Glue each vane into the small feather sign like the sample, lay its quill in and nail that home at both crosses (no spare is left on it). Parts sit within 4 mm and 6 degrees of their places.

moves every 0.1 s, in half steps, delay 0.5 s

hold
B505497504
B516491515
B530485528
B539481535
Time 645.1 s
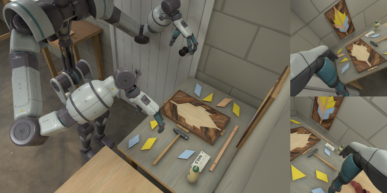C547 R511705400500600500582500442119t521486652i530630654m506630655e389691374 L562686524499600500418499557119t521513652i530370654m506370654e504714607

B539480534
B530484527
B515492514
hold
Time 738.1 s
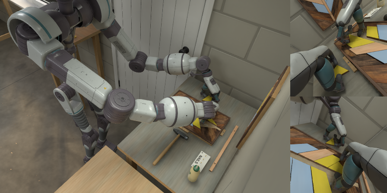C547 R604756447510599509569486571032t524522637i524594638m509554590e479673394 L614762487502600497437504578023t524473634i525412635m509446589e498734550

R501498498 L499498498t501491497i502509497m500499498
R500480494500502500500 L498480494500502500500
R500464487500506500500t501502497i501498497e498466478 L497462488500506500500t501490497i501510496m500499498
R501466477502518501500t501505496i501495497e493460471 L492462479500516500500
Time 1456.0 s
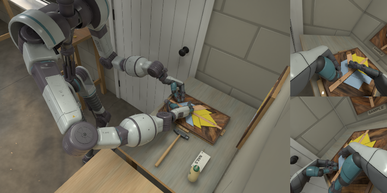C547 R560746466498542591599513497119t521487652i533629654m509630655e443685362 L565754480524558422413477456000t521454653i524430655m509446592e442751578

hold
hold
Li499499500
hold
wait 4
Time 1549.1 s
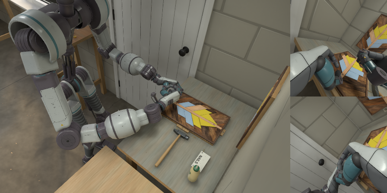C547 R546726483498515599600499502000t524551633i528564636m509555585e411740402 L558753482528544415405501469002t524458634i527426636m509446593e436743600

R492488507508536498500t501502499
R492488507506536498500i501497498m500500499
R493490506506534498500m500500498
R495494504504528499500t501503499m500500497
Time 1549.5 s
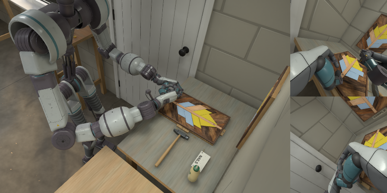C547 R546724483519512597598499481000t524551633i528564636m509555585e401743404 L557753482528544415405501469002t524458634i527426636m509446593e436743600

R498498501502518499500
Rt500502499
hold
Rt500501499i500498499m500500501
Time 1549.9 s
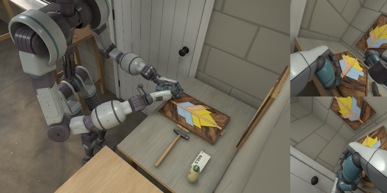C547 R545722484543508590590499457000t524551633i528564635m509555584e389752427 L557753482528544415405501469002t524458634i527426636m509446593e436743600

Rm500500502
L505496503500504500500
Rm500500502 L516486506496508501500
L534484509492514500500
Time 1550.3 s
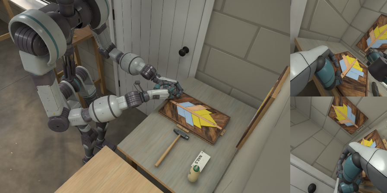C547 R545721484550507586586499450000t524551633i528564635m509555582e386754438 L558753482528544415405501469002t524458634i527426636m509446593e436743600

L550490512489522499500
L558492514487526500500
L561492515487526500500
L553494516487522500500
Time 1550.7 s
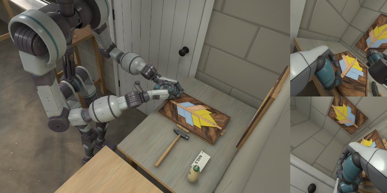C547 R545721484550507586586499450000t524550633i528564635m509555584e386754438 L559752482526544414404500472002t524458634i527426636m509446593e440742603

L539496513489516499500
L524498510494510500500
L512498505
hold
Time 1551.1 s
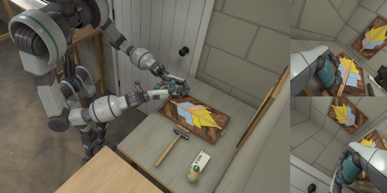C547 R545721484550507586586499450000t524550633i528564635m509555585e386754438 L569750484511536407401499488002t524458634i527426636m509446593e462728617

hold
Re500500494
Re503494460
Re507488427
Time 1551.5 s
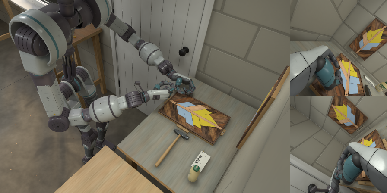C547 R545721484550507586586499450000t524550633i528564635m509555585e386754438 L575749486503530405400499496002t524458634i527426636m509446593e474719623

Re512482413
Re511480417
Re513478425
R499500502e515478431
Re517478437
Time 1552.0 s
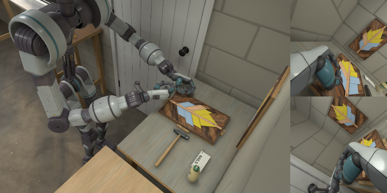C547 R545721484550507586586499450000t524550633i528564635m509555585e387753430 L575749486503531405400499496002t524458634i527426636m509446593e474719623

Re516476441
Re517476445
Re518476447
Re517476451
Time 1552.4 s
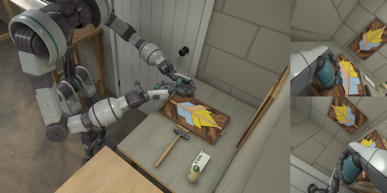C547 R545721484551507586586499449000t524550633i528564635m509555585e390748415 L575749486503531405400499496002t524458634i527426636m509446593e474719623

Re519474453
R500500500e519472453
Re520474454
Re522472456
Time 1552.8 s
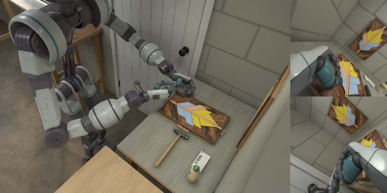C547 R545721484551507586586499449000t524550633i528564635m509555585e393744403 L575749486503531405400499496002t524458634i527426636m509446593e474719623

Re524470455
Re526466455
R500502500e525466457
hold
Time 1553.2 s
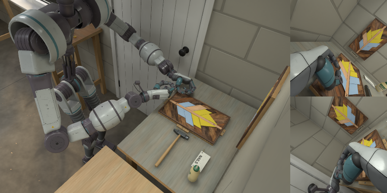C547 R545721484551507586586499449000t524550633i528564635m509555585e397738394 L575749486503531405400499496002t524458634i527426636m509446593e474719623

hold
hold
hold
hold
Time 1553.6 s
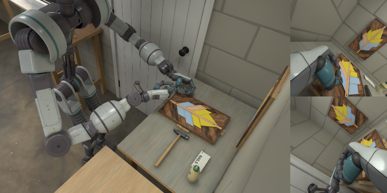C547 R545721484551506586586498449000t524550633i528564635m509555585e402732385 L575749486503531405400499496002t524458634i527426636m509446593e474719623

R506510498497508503500
R513522494492518507500
R519530494490526507500
R523536493488532508500e502536556
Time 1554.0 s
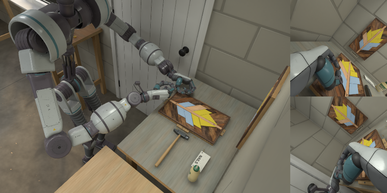C547 R545721484551506586586499449000t524550633i528564635m509555585e403731384 L575749486503531405400499496002t524458634i527426636m509446593e474719623

R525538495486534508500e504538563
R527538492486534508500e508536569
R525538495486534508500t500502499i500497498m500500499e509536572
R524542495486534508500t500503499m500500498e511534578
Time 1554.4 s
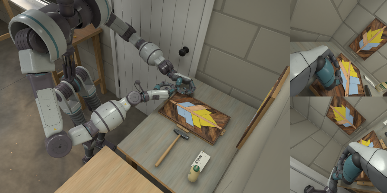C547 R547725482557511581582499442000t524550633i528564635m509555585e403734389 L575749486503531405400499496002t524458634i527426636m509446593e474719623

R522544498488534510500e514532581
R521544500490534509500m500500498e516528581
R521548500490532509500
R521548500493530511500m500501498
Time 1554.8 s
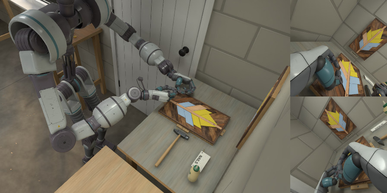C547 R553733480574522564566497425000t524550633i528564635m509555585e404742402 L575749486503531405400499496002t524458634i527426636m509446593e474719623

R515540502494526508500
R511530503495520506500
R504518501497512505500t500502499
R502506499t500501500i500498499m500499502
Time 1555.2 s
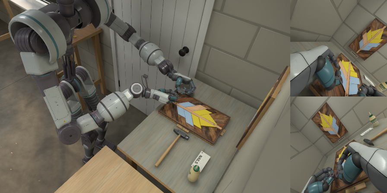C547 R558743479585531543547494412000t524551633i528564635m509555582e407747418 L575749486503531405400499496002t524458634i527426636m509446593e474719623

Rm500499503
hold
Rm500500502
R501504502t500501499
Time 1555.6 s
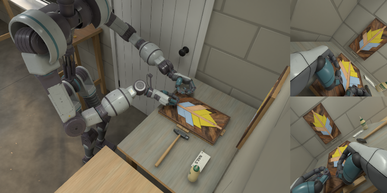C547 R561751478589537527532492406000t524551633i528564635m509556581e409750430 L575749486503531405400499496002t524458634i527426636m509446593e474719623

R500510500e503498495
R500512500m500500501
R499508498
R500508500
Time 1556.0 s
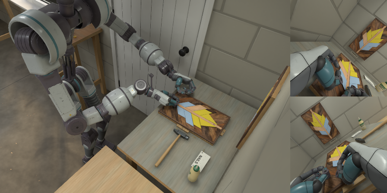C547 R561751478589538526531492405000t524551633i528564636m509555584e409750430 L575749486503531405400499496002t524458634i527426636m509446593e474719623

R500508500
hold
hold
R499502498
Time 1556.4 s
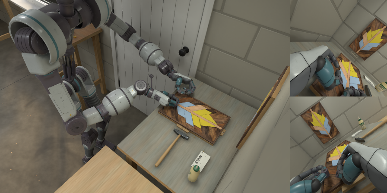C547 R562753478589538526531492405000t524550633i528564635m509555585e409750430 L575749486503531405400499496002t524458634i527426636m509446593e474719623

R499502496
R497500497
R497500497
hold
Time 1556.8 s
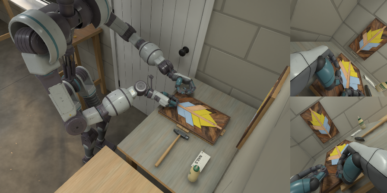C547 R561754478589538526531492405000t524550633i528564635m509555585e409750430 L575749486503531405400499496002t524458634i527426636m509446593e474719623

hold
Rm500500499
hold
hold
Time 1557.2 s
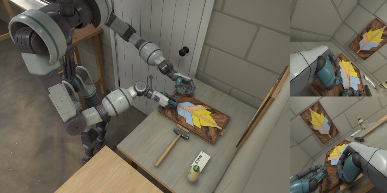C547 R561754478589538526531492405000t524550633i528564635m509555585e408750430 L575749486503531405400499496002t524458634i527426636m509446593e474719623

R499500498
hold
R498500499
R497500497
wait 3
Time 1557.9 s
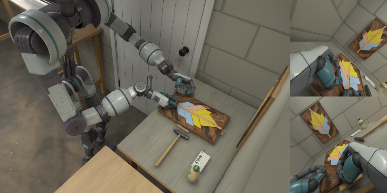C547 R561754477589538526531492405000t524550633i528564635m509555584e408750429 L575749486503531405400499496002t524458634i527426636m509446593e474719623

hold
R498500499
hold
hold
R499500498
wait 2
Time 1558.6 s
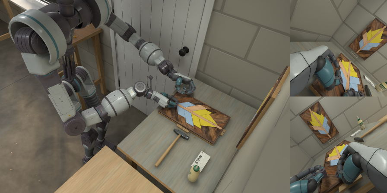C547 R560754477589538526531492405000t524550633i528564635m509555584e407750429 L575749486503531405400499496002t524458634i527426636m509446593e474719623

R498500499
R497500497
Rt500502499
R497502497i501498499
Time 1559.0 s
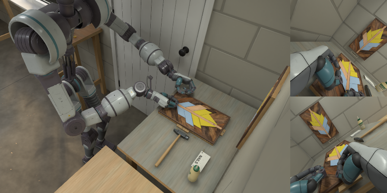C547 R560754477589538526531492405000t524550633i528564635m509555584e407750429 L575749486503531405400499496002t524458634i527426636m509446593e474719623

Rt501503499i501497498m500500499
Rm500500498
Rm500501497
hold
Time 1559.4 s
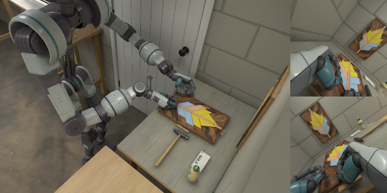C547 R560754477589538526531492405000t524550633i528564635m509555584e407750429 L575749486503531405400499496002t524458634i527426636m509446593e474719623

hold
R497500497
hold
R496500495
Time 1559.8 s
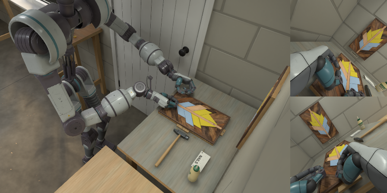C547 R560754476589538526531492405000t524550633i528564635m509555582e407750429 L575749486503531405400499496002t524458634i527426636m509446593e474719623

hold
hold
hold
R498500499
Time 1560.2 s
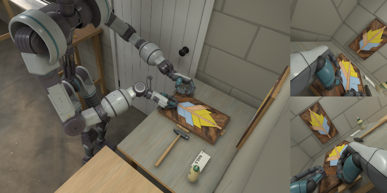C547 R560754476589538526531492405000t524550633i528564636m509556581e407750429 L575749486503531405400499496002t524458634i527426636m509446593e474719623

R498500501
R501500504
R504500505
hold
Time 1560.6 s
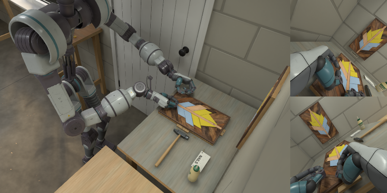C547 R560754476589538526531492405000t524550633i528564636m509556581e407750428 L575749486503531405400499496002t524458634i527426636m509446593e474719623

Rt500502499i500498498m500499501
R501498502i500498499m500499502
Rm500499503
hold
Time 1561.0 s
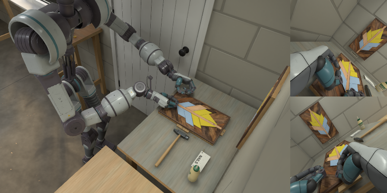C547 R560754477589538526531492405000t524550633i528564636m509556581e407750429 L575749486503531405400499496002t524458634i527426636m509446593e474719623

Rm500500502
hold
R500498500t501503499i501497498m500500499
R500494500m500501498
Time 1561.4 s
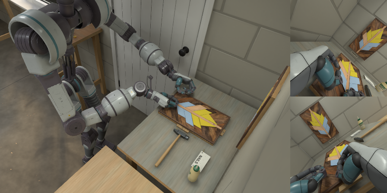C547 R560754477589538526531492405000t524550633i528564636m509554583e407750429 L575749486503531405400499496002t524458634i527426636m509446593e474719623

R499494496501500496500e502498491
R498496494502500493500i500497498m500500498
R497500490502500491500
R497500488502500491500
R497502490502500493500
R498502494502500493500
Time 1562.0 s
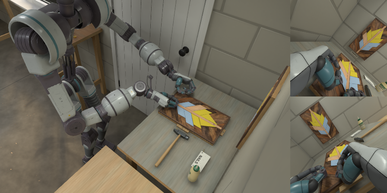C547 R560753477589538526531492405000t524551633i528564636m509555583e408750429 L575749486503531405400499496002t524458634i527426636m509446593e474719623

R499504498
R500506500
hold
hold
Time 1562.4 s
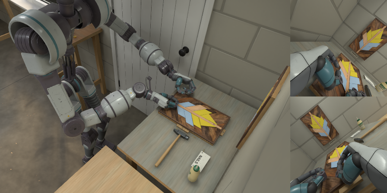C547 R560753475591532527531492405000t524551633i528564636m509555582e406750427 L575749486503531405400499496002t524458634i527426636m509446593e474719623

hold
hold
R500502500
R499504498
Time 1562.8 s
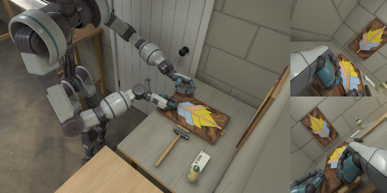C547 R560753475592529527531492405000t524551633i528564636m509555582e405750427 L575749486503531405400499496002t524458634i527426636m509446593e474719623

hold
R499506498
Rm500500501
Rm500500502
hold
Rm500500502
Rm500500502
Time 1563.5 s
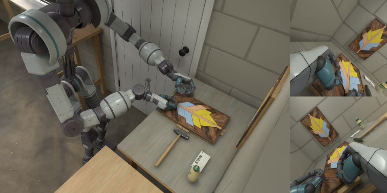C547 R560753474592529527531492405000t524551633i528564636m509555582e405750427 L575749486503531405400499496002t524458634i527426636m509446593e474719623

hold
R499506498m500500502
R499508498t500503499
R499510498
R499510496
R499510496
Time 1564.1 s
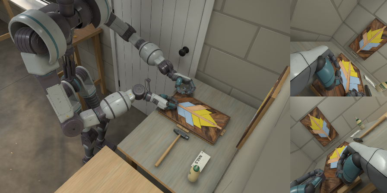C547 R560754474592530527530492405000t525551633i528564636m509554585e405750427 L575749486503531405400499496002t524458634i527426636m509446593e474719623

hold
hold
R499510498501500502500
R499512496
R501512496501500502500
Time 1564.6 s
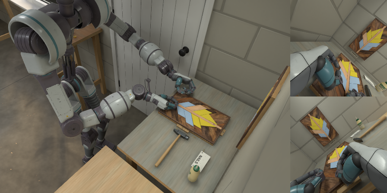C547 R560754474592530527531491405000t525551633i528565636m509554586e405750427 L575749486503531405400499496002t524458634i527426636m509446593e474719623

R501514496499500502500
R499514496499500502500
R499514496501500502500
R501514496501500502500t498502499
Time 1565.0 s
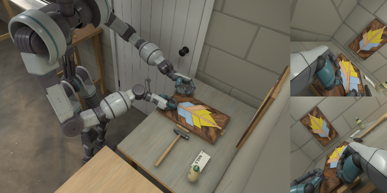C547 R560754474591531527531492405000t525551633i528565636m509554586e405750427 L575749486503531405400499496002t524458634i527426636m509446593e474719623

hold
Rt499503499
hold
hold
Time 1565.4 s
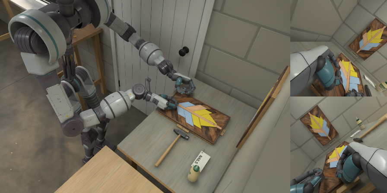C547 R560754474591533527531491405000t526551633i528565636m509554586e405750427 L575749486503531405400499496002t524458634i527426636m509446593e474719623

R499514496501500502500
R501514496499500504500
R501512496499500504500
R501512496499500504500
R501512496500500506500
